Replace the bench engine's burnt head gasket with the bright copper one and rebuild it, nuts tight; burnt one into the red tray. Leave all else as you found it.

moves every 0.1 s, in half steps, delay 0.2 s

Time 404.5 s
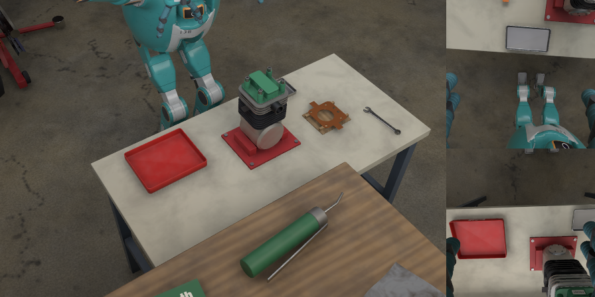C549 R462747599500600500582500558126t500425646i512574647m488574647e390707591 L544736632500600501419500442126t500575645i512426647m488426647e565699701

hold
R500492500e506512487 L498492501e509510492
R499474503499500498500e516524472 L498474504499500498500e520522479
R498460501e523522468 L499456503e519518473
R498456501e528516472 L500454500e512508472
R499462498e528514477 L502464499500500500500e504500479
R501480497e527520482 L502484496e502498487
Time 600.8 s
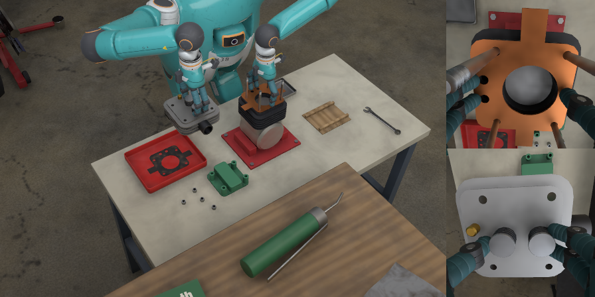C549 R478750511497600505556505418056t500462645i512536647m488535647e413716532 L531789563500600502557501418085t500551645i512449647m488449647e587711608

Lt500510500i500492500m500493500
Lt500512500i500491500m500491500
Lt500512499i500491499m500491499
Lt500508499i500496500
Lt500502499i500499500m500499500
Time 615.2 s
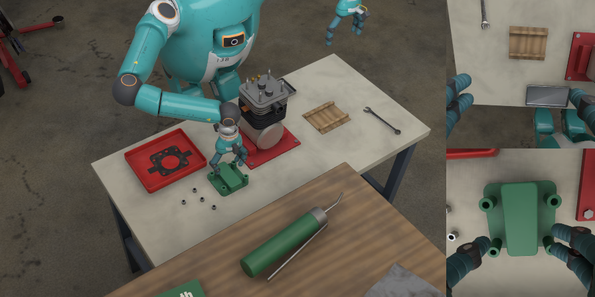C549 R504823514500600499583500556064t500459645i512540646m488540647e431748522 L597756600500600500418500443103t500561645i512440647m488441647e619713669

R499538503
R501534502
R501534502
R500532500t500504500i500496500m500496500
R500530500t500505500i500495500m500495500
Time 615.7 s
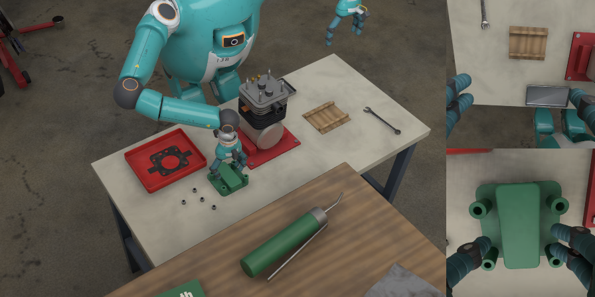C549 R504832515501600500582499557062t500460645i512539646m488539647e431753522 L597756600500600500418500443103t500561645i512440647m488441647e619713669

R500526500t500505500m500495500
R500516500t500505500i500495500m500495500
Rt500505500i500495500m500495500
Rt500505500i500495500m500495500
Rt500505500i500495500m500495500
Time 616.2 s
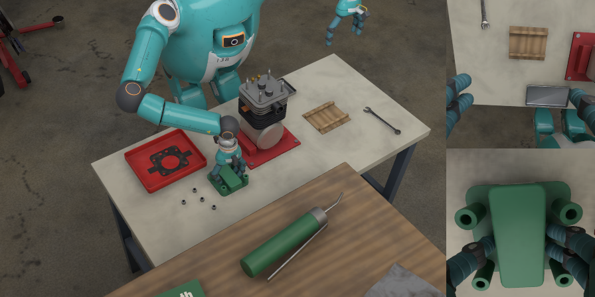C549 R504837515501600500582499557051t500466645i512534646m488534647e432756522 L597756600500600500418500443103t500561645i512440647m488441647e619713669

Rt500499500i500495500m500495500
Rt500502500i500499500m500498500
Rt500509498i500495499m500494498
Rt500517496i500491498m500490497
R500498500t500518495i500488497m500488497
R500488500t500518495i500487497m500487497
R500476500m500486497
R500458500
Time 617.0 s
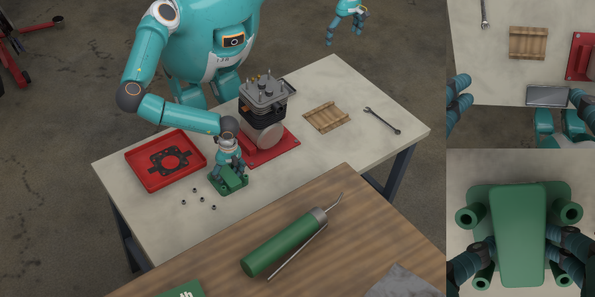C549 R504837515501600500582499557043t500470645i512530646m488530646e432756522 L597756600500600500418500443103t500561645i512440647m488441647e619713669

R501442502
R501416502e492454498
R500392500e490442499
R500374500e489438502
R499368503e492442502
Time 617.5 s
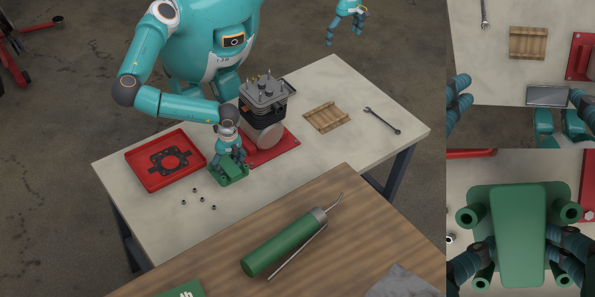C549 R504818514502600499583499556043t500470645i512530646m488530646e430746522 L597756600500600500418500443103t500561645i512440647m488441647e619713670

R500362504e499444503
R502362508e502446503
R507362512e514444504
R511366519e518448503
R521374536e533452502
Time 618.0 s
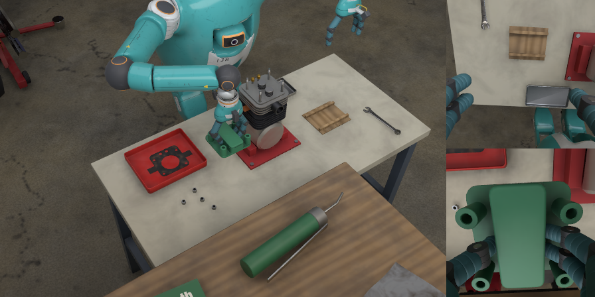C549 R504786516502600500583499556043t500470645i512530646m488530646e428733523 L597756600500600500418500443103t500561645i512440647m488441647e619713669

R535392556e548456500
R552430583e565468497
R564468604e579480496
R570490614e590486499
R570496614500500500500e598484506
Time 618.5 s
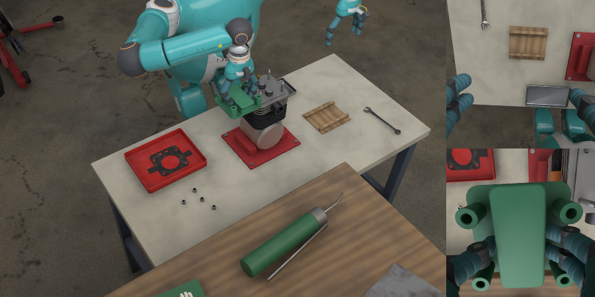C549 R513760531501600500583499556043t500470645i512530646m488530646e439722523 L597756600500600500418500443103t500561645i512440647m488441647e619713669

R564498604e591486510
R555504588e581492513
R540504565e558492513
R526510541e535494510
R511518519e517508502
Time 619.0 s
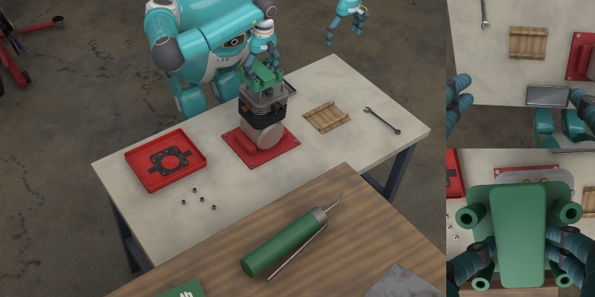C549 R530759558501600499583500556043t500470645i512530646m488530647e462718525 L597756600500600500418500443103t500561645i512440647m488441647e619713669

R504518507e506510499
hold
R500502500
hold
hold
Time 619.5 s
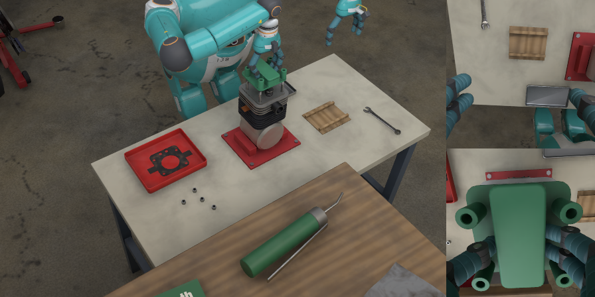C549 R532763562501600500583499556043t500470645i512530646m488530647e468719526 L597756600500600500418500443103t500561645i512440647m488441647e619713670

hold
R501496497501500502500
R501496495
R501502495
R501506497
R500508500
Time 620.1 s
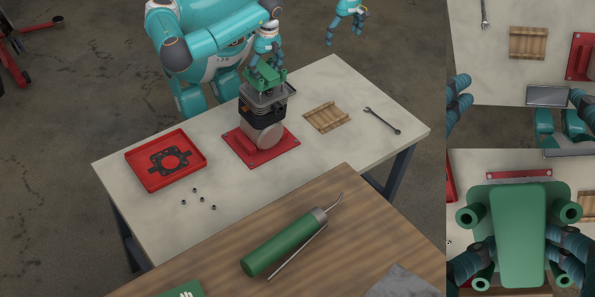C549 R532763562500600500583500556043t500470645i512530646m488530647e468719526 L597756600500600500418500443103t500561645i512440647m488441647e619713670

R500508500
R500510500
R500510500
R500510500
R500510500
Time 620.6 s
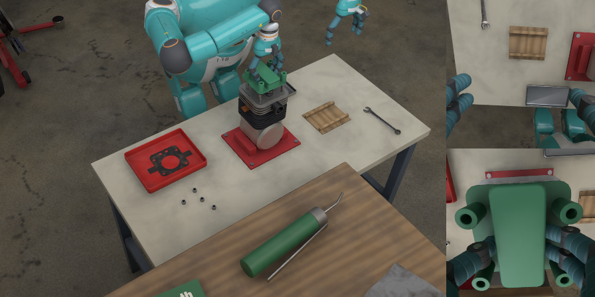C549 R532766561500600500583500556043t500470645i512530646m488530647e468720525 L597756600500600500418500443103t500561645i512440647m488441647e619713670

R500510500
R500508500
R502508499
R502510499
R500510500
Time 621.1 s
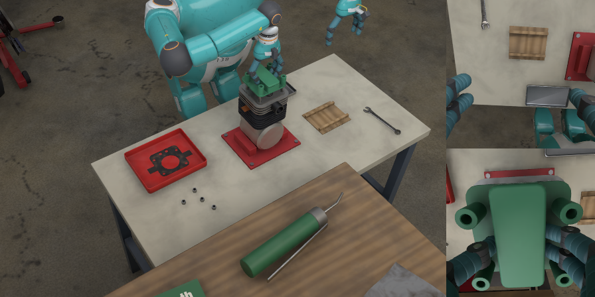C549 R532769561500600500583500556043t500470645i512530646m488530647e468722525 L597756600500600500418500443103t500561645i512440647m488441647e619713670

R500496500
hold
hold
hold
hold
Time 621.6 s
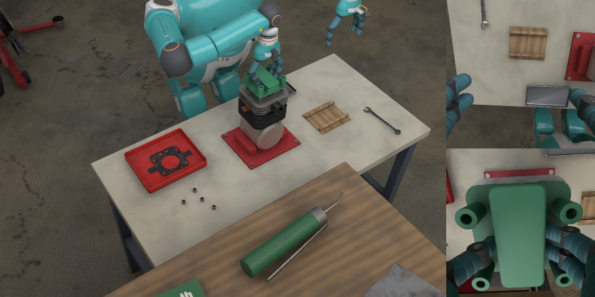C549 R532770561500600500583500556043t500470645i512530646m488530647e468723525 L597756600500600500418500443103t500561645i512440647m488441647e619713670

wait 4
R500500500
R500504500
R500508500
R500510500
R500510500
R500508500
R500508500
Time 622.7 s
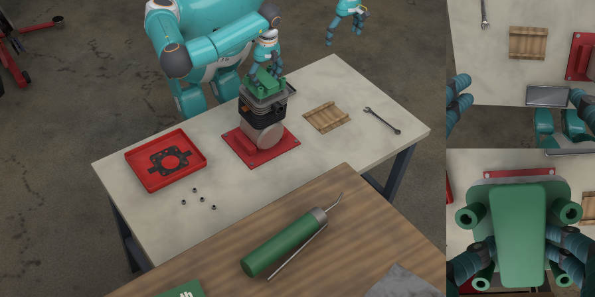C549 R532771561500600500583500556043t500470645i512530646m488530647e468724525 L597756600500600500418500443103t500561645i512440647m488441647e619713670

R500508500
R500508500
R500508500
R500510500
R500510500
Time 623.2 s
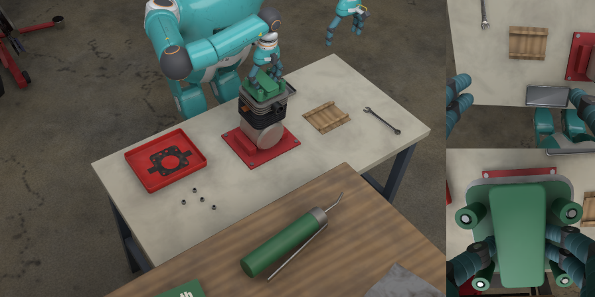C549 R532774561500600500583500556043t500470645i512530646m488530647e467725524 L597756600500600500418500443103t500561645i512440647m488441647e619713670

R500508500
R500506500
R500498500
hold
hold
